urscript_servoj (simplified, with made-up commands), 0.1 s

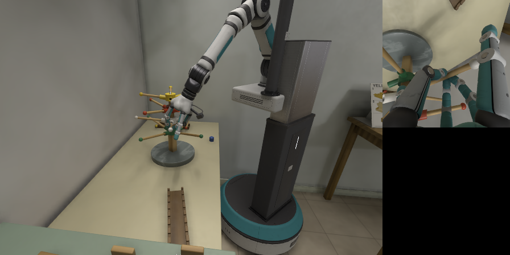R joints -91 35 102 -39 22 72, 103 652 246, 23 43 -87, 54 69 48, 7, tips 0 -10 145, 100 -33 140, 7 10 146, -6 10 146, -100 -33 140. Torso joints 700. Base. Camera -560 1008 576, 75 -52 -41, -57 -82 0
servoj([-1.5951, 0.6079, 1.7759, -0.6877, 0.3809, 1.2586])
rq_move(244)
set_thumb([0.000, -0.010, 0.145])
set_index([0.100, -0.033, 0.140])
set_middle([0.007, 0.010, 0.146])
set_ring([-0.006, 0.010, 0.146])
set_little([-0.100, -0.033, 0.140])
set_torso([0.700])
set_base([0.000, 0.000, 0.0000])

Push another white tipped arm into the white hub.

servoj([-1.5865, 0.6039, 1.7910, -0.7078, 0.3657, 1.2715])
rq_move(223)
set_thumb([0.000, 0.018, 0.123])
set_index([0.099, -0.032, 0.141])
set_middle([-0.006, -0.017, 0.124])
set_ring([0.007, -0.017, 0.124])
set_base([0.000, 0.000, -0.0001])
